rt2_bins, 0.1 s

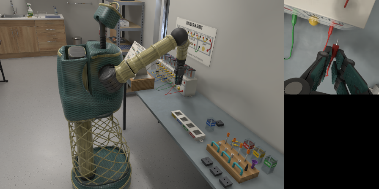R 740 115 149, 3 2 -100, 9 -100 -1, 12. Base. Camera -147 -1508 957, 28 84 -46, 96 -29 5

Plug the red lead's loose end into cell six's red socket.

0 131 130 127 128 128 128 255 128 128 128
